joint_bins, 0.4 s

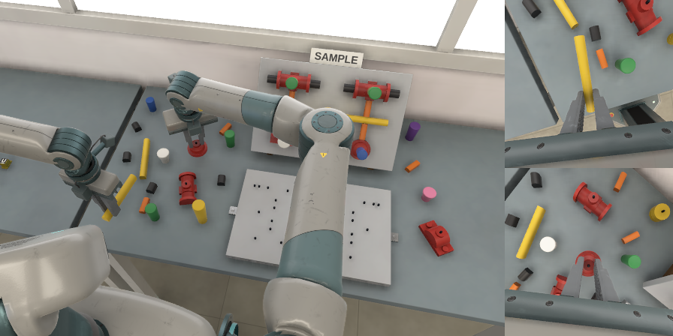R joints 87 7 -93 83 -102 78 -132, 664 89 84, 19 10 -98, 50 -87 1, 21. L joints 105 53 -120 138 83 -71 73, 419 252 74, 0 0 -100, -19 -98 0, 17. Torso joints 722. Base. Camera 14 -218 964, 55 12 -83, 18 -98 -2

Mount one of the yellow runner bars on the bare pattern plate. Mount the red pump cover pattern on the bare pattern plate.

129 173 126 189 123 130 145 0 135 85 144 115 151 130 97 0 127 128 128 128
